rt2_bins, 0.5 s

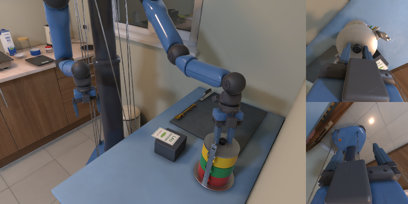R 270 -170 139, 0 0 -100, 0 -100 0, 94. L 718 280 200, 14 -5 -99, -33 -95 0, 39. Base. Camera 1140 -186 716, -78 32 -53, 37 93 3

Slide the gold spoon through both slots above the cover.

0 128 128 128 128 128 128 0 125 129 142 128 128 128 150 128 128 128
